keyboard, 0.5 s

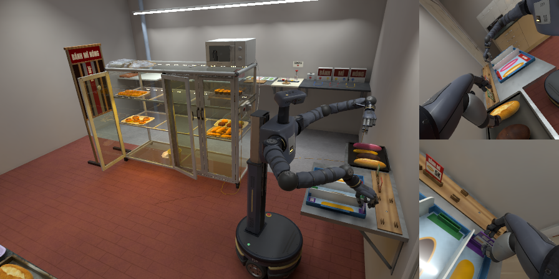R 757 898 1054, 9 100 -2, 93 -9 -37, 23, tips 15 28 124, 23 66 125, 7 66 125, -10 40 62, -21 39 56. L 1023 727 1614, -11 97 -23, 43 26 87, 68, tips 15 -5 124, 24 -88 126, 6 -88 125, -10 -40 66, -21 -39 60. Base. Camera 959, -2 42 91, 100 5 0

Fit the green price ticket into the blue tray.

R> d11 r48 ring 0 0 3 little -1 0 3
